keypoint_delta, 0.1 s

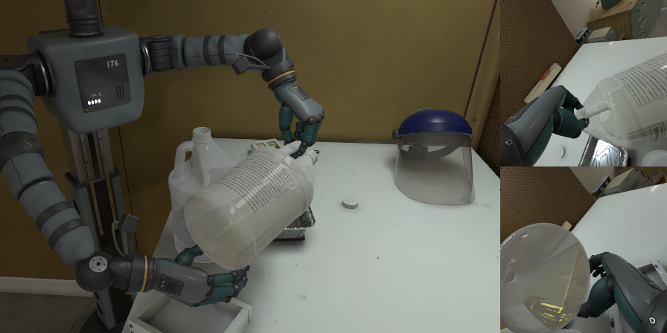R -42 512 587, 58 20 79, 76 23 -61, 70, tips 4 5 123, 21 90 125, 4 89 125, -12 88 122, -27 90 109. L 93 378 746, -7 100 -7, -80 -1 60, 0, tips 13 -42 122, 18 -49 122, 6 -45 63, -10 -43 55, -22 -42 51. Camera 643, 0 48 88, 100 -1 0

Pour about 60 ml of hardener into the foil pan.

R500496497492501504498510500t516497501i500501500m500501500r500504500l500501500 L496510504502500497502499497t516463477i505524487r500501500l501501500
